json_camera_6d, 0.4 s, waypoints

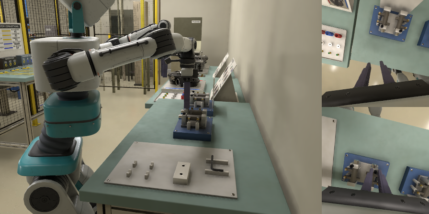R 115 -10 1225, 1 96 27, 12 -27 96, 18. L 18 -179 1531, 0 96 28, 17 28 -95, 34. Base. Camera 1282, 0 -96 -28
{"right": {"position": [0.115, -0.010, 1.225], "rotation": [-0.992, -0.023, 0.122, 0.123, -0.265, 0.956], "gripper": 0.018}, "left": {"position": [0.018, -0.179, 1.531], "rotation": [0.986, -0.046, 0.163, 0.169, 0.276, -0.946], "gripper": 0.034}, "base": [0.000, 0.000, 0.000]}

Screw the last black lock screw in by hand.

{"right": {"position": [0.114, -0.009, 1.225], "rotation": [-0.700, 0.201, -0.686, -0.715, -0.186, 0.674], "gripper": 0.018}, "left": {"position": [0.018, -0.179, 1.530], "rotation": [0.984, -0.051, 0.168, 0.176, 0.279, -0.944], "gripper": 0.034}, "base": [0.000, 0.000, 0.000]}
